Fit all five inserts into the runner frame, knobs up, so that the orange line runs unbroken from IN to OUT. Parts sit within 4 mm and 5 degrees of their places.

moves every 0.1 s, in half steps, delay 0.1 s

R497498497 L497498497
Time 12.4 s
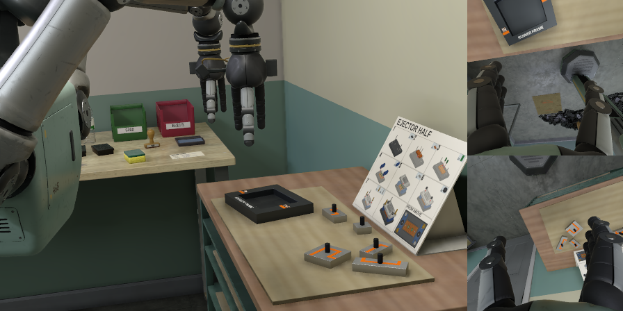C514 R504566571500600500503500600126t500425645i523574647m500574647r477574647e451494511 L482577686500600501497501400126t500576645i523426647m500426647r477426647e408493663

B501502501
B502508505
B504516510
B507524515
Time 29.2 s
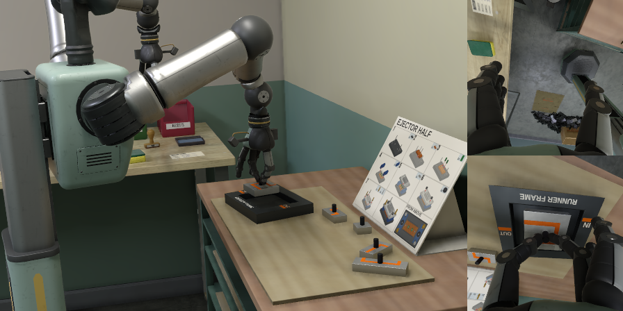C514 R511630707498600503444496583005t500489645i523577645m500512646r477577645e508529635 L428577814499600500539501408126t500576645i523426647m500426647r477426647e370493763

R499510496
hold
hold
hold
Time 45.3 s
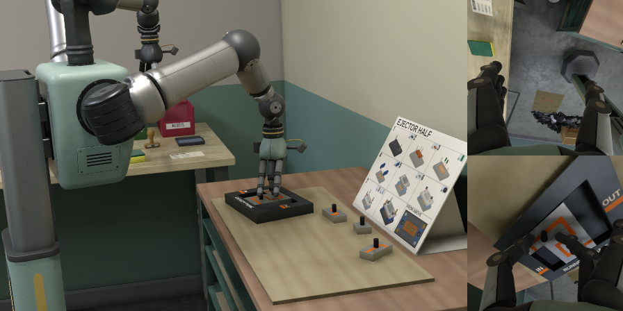C514 R522638717500600497474497403032t500474645i523601630m500524647r477598634e500534651 L428577814499600500539501408126t500576645i523426647m500426647r477426647e370493763

R515470475i500501499r500502498
R531478454
R546486436502500501500
R556494420r500504497
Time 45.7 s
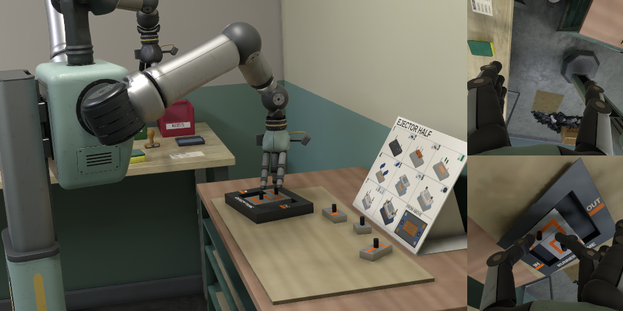C514 R527632710500600497474497403032t500474645i523602629m500524647r477596635e504530643 L428577814499600500539501408126t500576645i523426647m500426647r477426647e370493763

R560498413
R563498411502500499500r500505496e531502432
R563498409r500504496e534516428
R563498409r500504497e531524430
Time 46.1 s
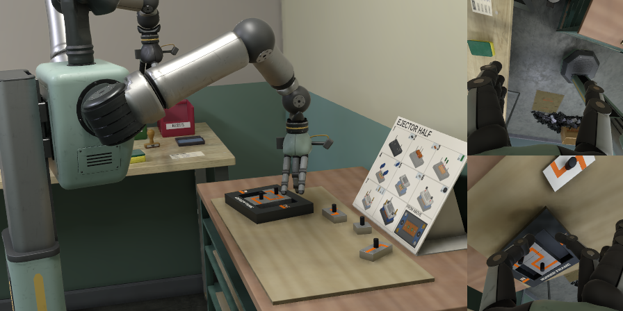C514 R543632689500600499474499403031t500474645i523602629m500524647r477600632e511530627 L428577814499600500539501408126t500576645i523426647m500426647r477426647e370493763

R566500408e523520436
R563500411502500501500e517516443
R565498410e515518444
R565498410
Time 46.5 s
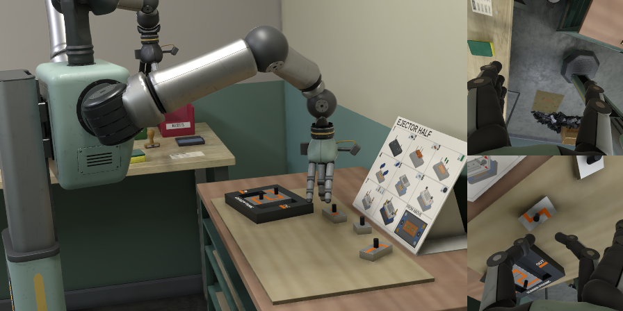C514 R556632672500600500474500403031t500474645i523602629m500524647r477602630e516534612 L428577814499600500539501408126t500576645i523426647m500426647r477426647e370493763

R560500413
R551504427502500499500e507518465
R540510442e509528473
R527514460
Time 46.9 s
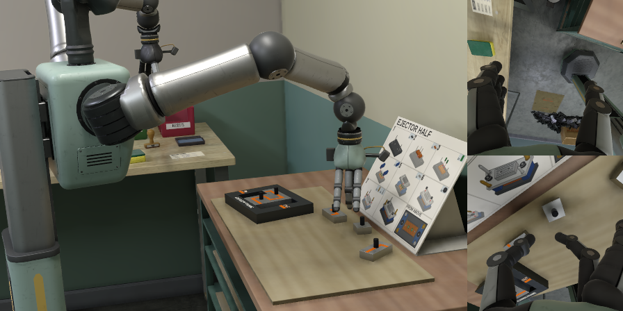C514 R569633653500600501474501403031t500474645i523602629m500524647r477602629e517538603 L428577814499600500539501408126t500576645i523426647m500426647r477426647e370493763

R517510476
R506506487
hold
hold
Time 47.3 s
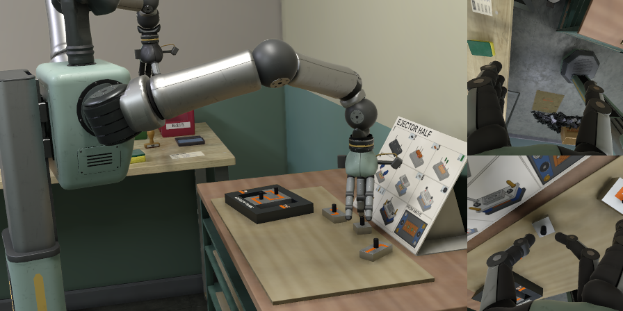C514 R572635650501600501474501403031t500474645i523602629m500524647r477602629e518539602 L428577814499600500539501408126t500576645i523426647m500426647r477426647e370493763

hold
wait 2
R498498499
R498500501
hold
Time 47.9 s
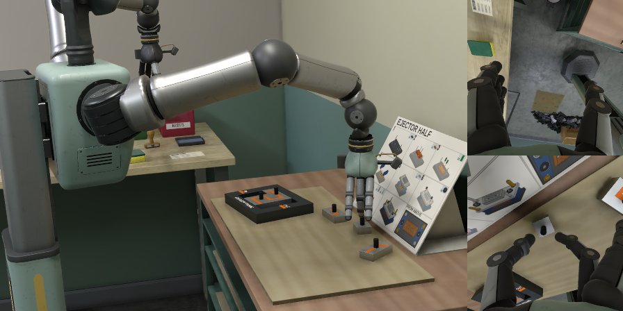C514 R572635650501600501474501403031t500474645i523602629m500524647r477602629e518539603 L428577814499600500539501408126t500576645i523426647m500426647r477426647e370493763

hold
hold
R499506498t500505500m500496500
R499516498t500506500m500495500
R499522498t500506500m500495500
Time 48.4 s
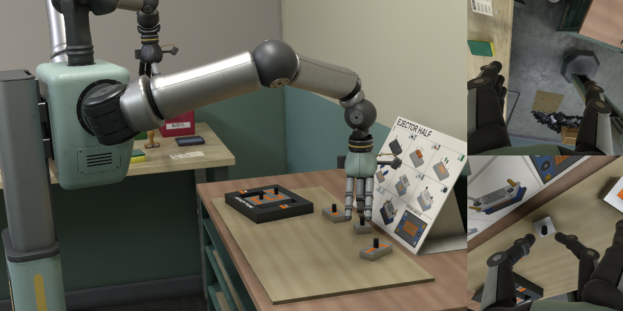C514 R572637651501600501474501403026t500477645i523602629m500521647r477602629e518540603 L428577814499600500539501408126t500576645i523426647m500426647r477426647e370493763

R501520498t500506500m500495500
R499516498t500506500m500495500
R499510498t500506500m500495500
Rt500506500m500494500
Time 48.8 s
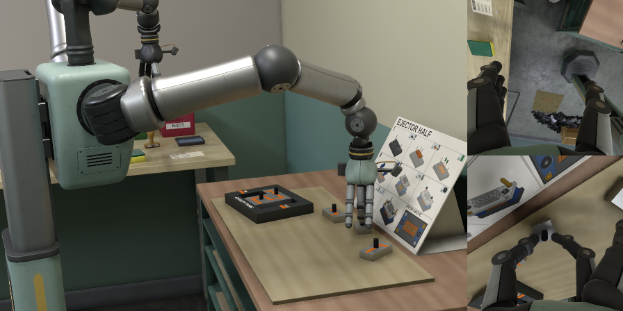C514 R572641651501600501474501403015t500483645i523602629m500516647r477602629e518542603 L428577814499600500539501408126t500576645i523426647m500426647r477426647e370493763

Rt500506500m500494500
Rt500506500m500494500
Rt500507497i500499501m500490496r500498501
Rt500513493i500497503m500480489r500494505
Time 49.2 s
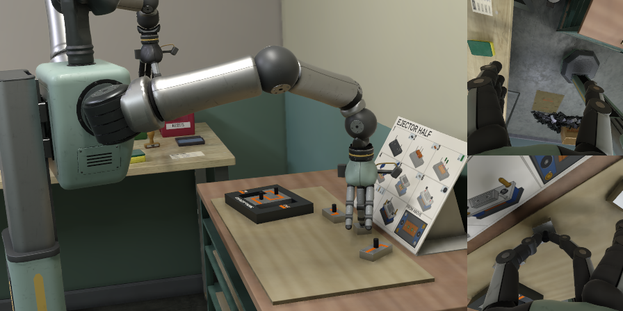C514 R572641651501600501474501403008t500487646i523602629m500513648r477602629e518542603 L428577814499600500539501408126t500576645i523426647m500426647r477426647e370493763

Rt500518490i500494505m500472484r500494505
Rt500517491i500494505m500474485r500494505
Rt500518491i500494505m500473485r500494505
R497496497i500494505r500493505
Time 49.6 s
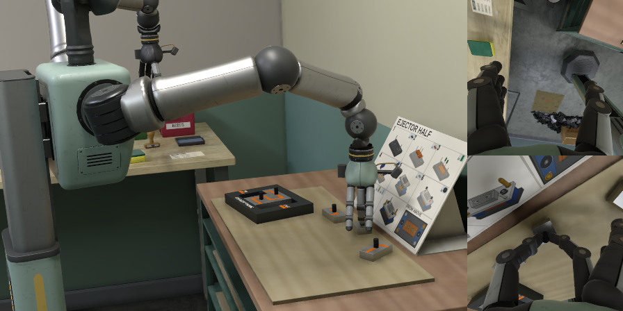C514 R572641651501600501474501403005t500489645i523597634m500512647r477596635e518542603 L428577814499600500539501408126t500576645i523426647m500426647r477426647e370493763

R499486498i500493505r500493504
R498472499i500493504r500493504
R490454508i500493504r500493504
R478442519499496502500i500493504r500493504
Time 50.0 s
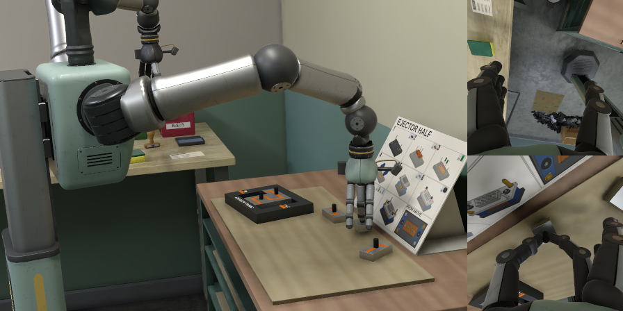C514 R572637651501600501474501403005t500489645i523588640m500512647r477587640e518539603 L428577814499600500539501408126t500576645i523426647m500426647r477426647e370493763

R462442542498492501500i500493504r500493504
R445454560498490499500t500517492i500493504r500494503
R430472577498488499500
R424488585498486499500
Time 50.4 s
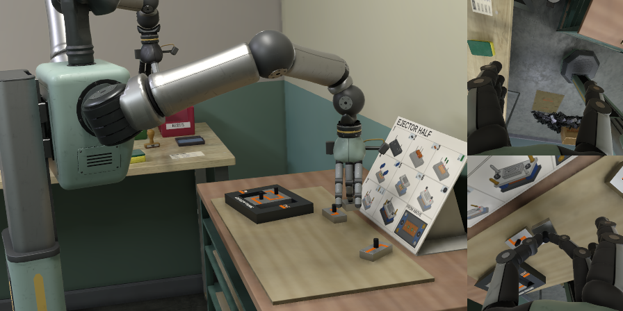C514 R562626662501600500480500402005t500489645i523581644m500512647r477579645e516533608 L428577814499600500539501408126t500576645i523426647m500426647r477426647e370493763

R420494591498484501500
R421498589498484501500
R421500589498486501500
R423498587500486500500
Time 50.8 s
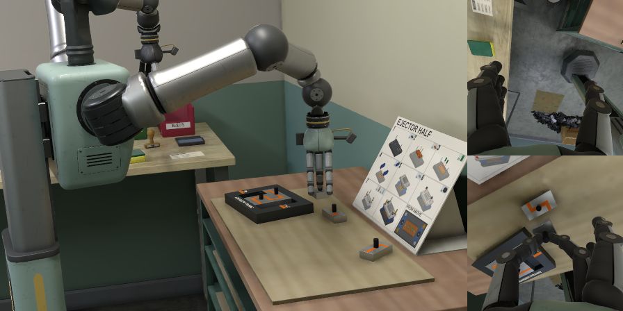C514 R545625682501600498492498400005t500489645i523579645m500512647r477578645e513532621 L428577814499600500539501408126t500576645i523426647m500426647r477426647e370493763

R435502574500488500500e476490566
R448508555499490502500
R466516534499494502500
R478526519500496500500
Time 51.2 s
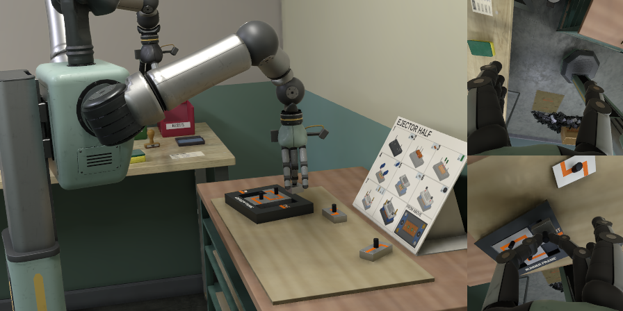C514 R532627698500600497501497400005t500489645i523579645m500512647r477578645e509531633 L428577814499600500539501408126t500576645i523426647m500426647r477426647e370493763

R490528508
R496522499
R499512496
hold
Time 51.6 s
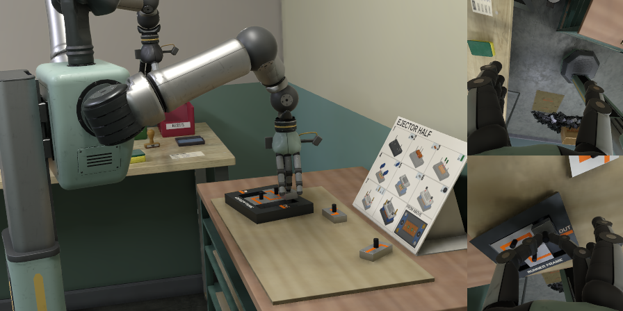C514 R530633700500600496502496400005t500489645i523579645m500512647r477578645e510534635 L428577814499600500539501408126t500576645i523426647m500426647r477426647e370493763

hold
hold
R498498499502500499500
R498502499504500499500
R499504498
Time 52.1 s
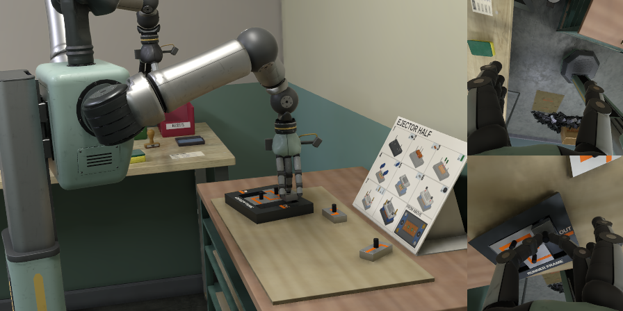C514 R530633700501600497502497400005t500489645i523579645m500512647r477578645e510535634 L428577814499600500539501408126t500576645i523426647m500426647r477426647e370493763

R499506496
R499510498
R499512498
R499514498
